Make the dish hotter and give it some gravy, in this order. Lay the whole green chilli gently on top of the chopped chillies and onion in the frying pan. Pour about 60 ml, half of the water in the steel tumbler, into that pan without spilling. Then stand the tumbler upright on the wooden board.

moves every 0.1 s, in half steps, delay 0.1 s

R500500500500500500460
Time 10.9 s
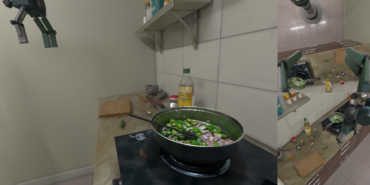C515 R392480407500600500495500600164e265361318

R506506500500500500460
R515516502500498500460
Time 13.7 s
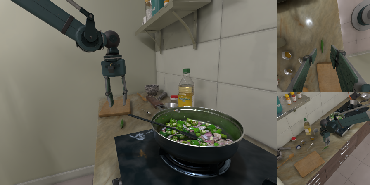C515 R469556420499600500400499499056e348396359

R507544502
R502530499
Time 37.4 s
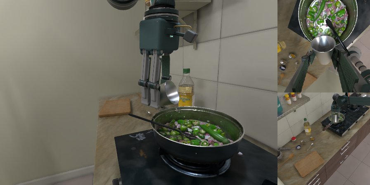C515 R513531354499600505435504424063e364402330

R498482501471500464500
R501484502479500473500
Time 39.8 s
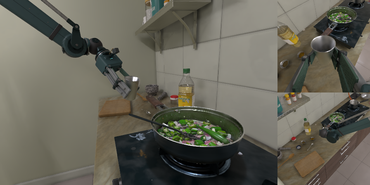C515 R486537411560569460439507421063e337392366

R450544607482502476500
R450544607486502481500
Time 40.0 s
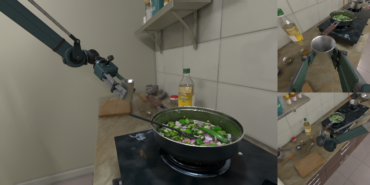C515 R480542424567559455440507421063e338397377

R452546609488500486500
R450546607
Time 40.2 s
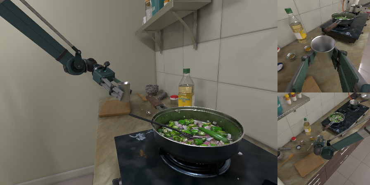C515 R475547436571551451440507420063e338404388

R450546607
R452544603
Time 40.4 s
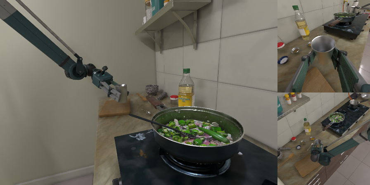C515 R469552448572549450440507420063e338411398

R454546599501500502500
R464548580
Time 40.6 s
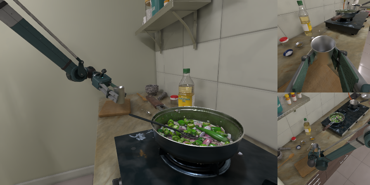C515 R463557459572549450440507420063e336417405

R474552558
R487548530
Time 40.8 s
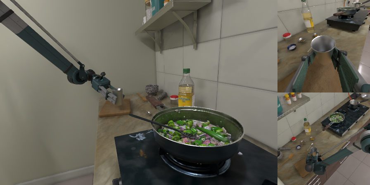C515 R460563467572548450440507421063e335423412

R495542515
R500532503
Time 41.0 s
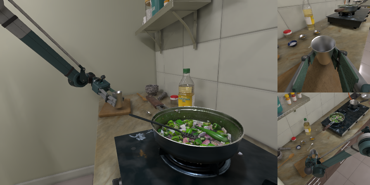C515 R458568470572548450440507420063e336427415

R500522500501500502532
hold
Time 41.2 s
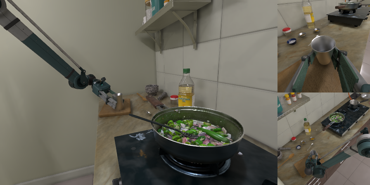C515 R458571471572549450440507420063e336430417

R500504500
hold
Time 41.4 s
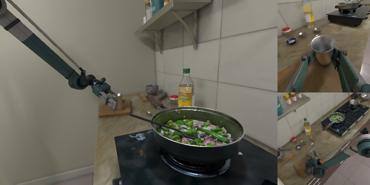C515 R458572471572549450440507420063e337430417

hold
hold
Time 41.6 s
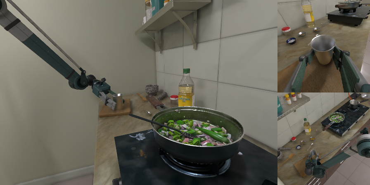C515 R458572471572549450440507420086e337430417

hold
hold
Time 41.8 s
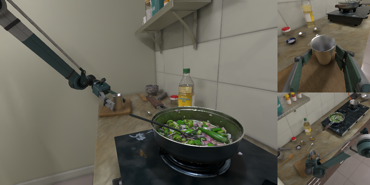C515 R458572471572549450440507420096e337430417

hold
hold
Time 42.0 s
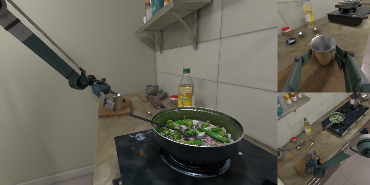C515 R458572471571549450440507420096e337430417

hold
hold
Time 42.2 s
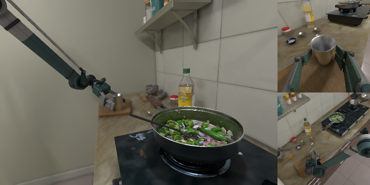C515 R458572471571549450440507420096e337430417

R488492511
R472484522
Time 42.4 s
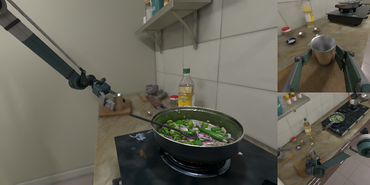C515 R458572471571549450440507420096e337430417

R449470536
R439460546
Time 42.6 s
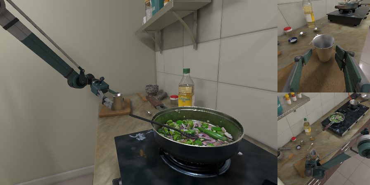C515 R454570474572549451440507420096e335429418

R436446548
R445442543
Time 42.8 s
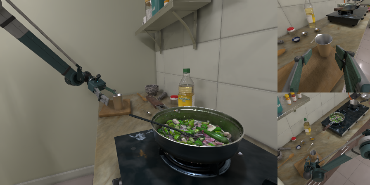C515 R447564480572549451440507420096e330427419

R457450530
R475466520
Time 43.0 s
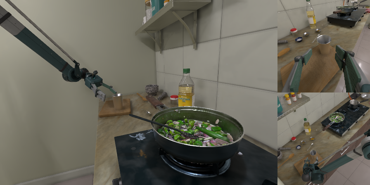C515 R441558484571550451440507420096e325423419

R489482509
hold
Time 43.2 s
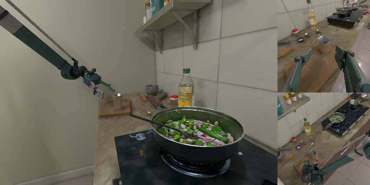C515 R438555486571550451440507420096e323421418

hold
hold
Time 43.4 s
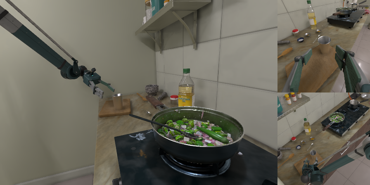C515 R438555486571550451440507420096e322420418

hold
hold
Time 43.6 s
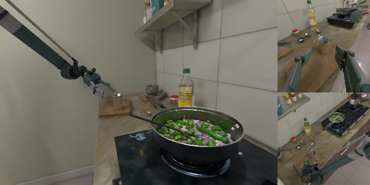C515 R438555486571549451440507420096e322420418

hold
hold
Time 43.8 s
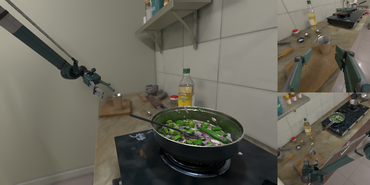C515 R438555486572549451440507420096e322420418

hold
R502500499
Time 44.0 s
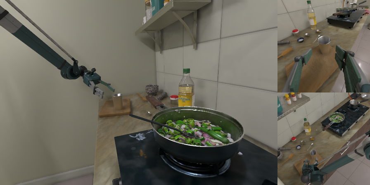C515 R438555486572549451440507420096e322420418

hold
hold
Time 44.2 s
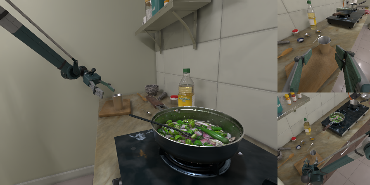C515 R439555486571549450440507420096e322421418

hold
hold
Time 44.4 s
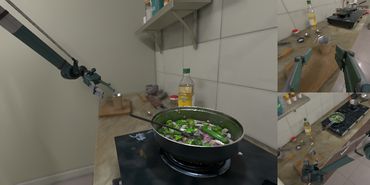C515 R439555486571549450440507420096e322420418

hold
hold
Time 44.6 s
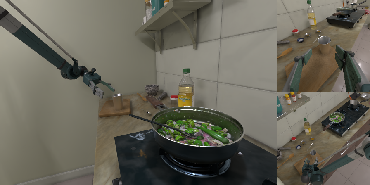C515 R439555486571549450440507420096e322420418

hold
hold
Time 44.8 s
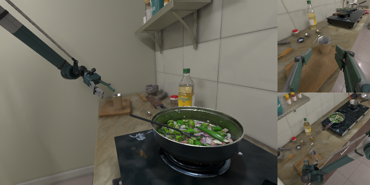C515 R439555486571549450440507420096e322420418

hold
hold
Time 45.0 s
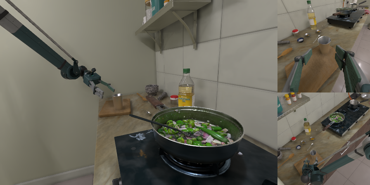C515 R439555486571549450440507420096e322420418

hold
hold
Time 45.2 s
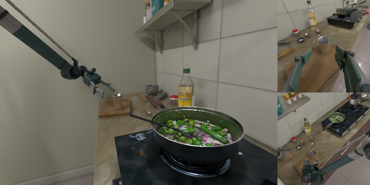C515 R439555486571549450440507420096e322420418

hold
hold
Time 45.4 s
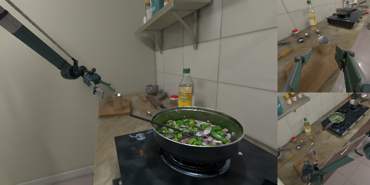C515 R439555486571549450440507420096e322420418

hold
hold
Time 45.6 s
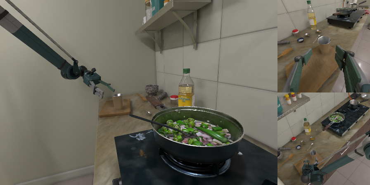C515 R439555486571549450440507420096e322420418

hold
hold
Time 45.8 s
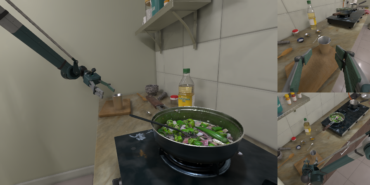C515 R439555486571549450440507420096e322420418

done
